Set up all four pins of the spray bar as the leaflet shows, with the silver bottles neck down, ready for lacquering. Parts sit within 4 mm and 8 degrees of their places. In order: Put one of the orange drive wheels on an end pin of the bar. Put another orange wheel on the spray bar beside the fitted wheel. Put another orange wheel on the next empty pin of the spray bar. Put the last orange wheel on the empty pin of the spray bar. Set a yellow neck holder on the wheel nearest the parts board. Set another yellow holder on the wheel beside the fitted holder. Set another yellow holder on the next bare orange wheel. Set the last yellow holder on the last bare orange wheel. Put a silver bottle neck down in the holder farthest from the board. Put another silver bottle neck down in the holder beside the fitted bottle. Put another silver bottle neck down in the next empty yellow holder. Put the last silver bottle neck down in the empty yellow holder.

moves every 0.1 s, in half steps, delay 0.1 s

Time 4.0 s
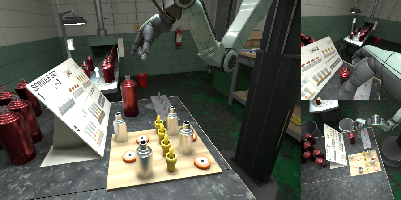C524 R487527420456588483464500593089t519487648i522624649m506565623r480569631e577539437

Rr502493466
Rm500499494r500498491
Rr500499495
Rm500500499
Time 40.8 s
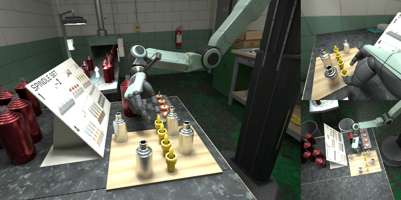C524 R499575387547583470446500416027t519524648i520589650m508552589r487549580e567539457

R519532489t500505500i500494500
R515526488t500506500i500493500
R510518492t500505500i500494500
Rt500505500i501493500
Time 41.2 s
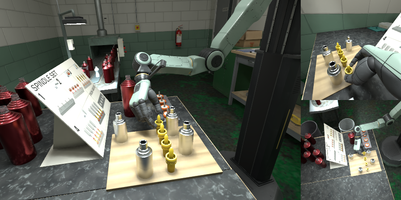C524 R503582385547583470446500416017t519530649i520580651m508552589r487549580e570542456

R500502500t500505500i501493500
Rt500506498i501493498
Rt501515496i502486495m500500497r500500497
R500486500t502523493i503478492m500500496r500500496
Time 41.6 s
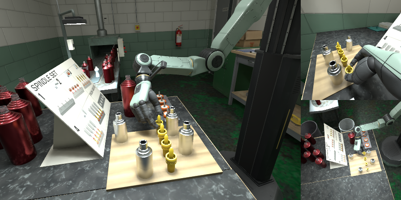C524 R503582385547583470446500416013t519532649i521577651m508552589r487549580e571542456

R500458500t503525492i504477492
R501442510500504500500t503525492i504476492m500500496r500500497
R504444528500510500500m500500496r500500497
R509454550500518500500t503524493m500500496r500500497
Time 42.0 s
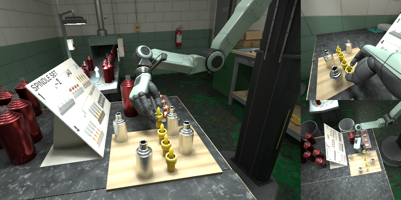C524 R503573386546583469444500417011t519534648i521577650m508552584r487549575e571542457

R517464566502526499500m500500496r500501497
R525470576501530497500m500500496r500501497
R532468580499530498500
R538468578499530498500m500501497r500501497
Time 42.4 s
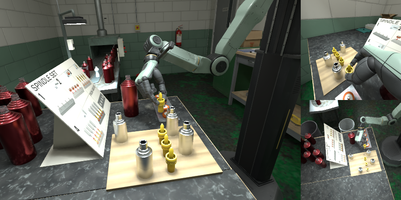C524 R507565401539583460428500431012t519534648i521576650m508552579r487550571e580550464

R537484563499528498500
R531506546499520498500
R518530528500512500500m500501499r500501498
R508542512
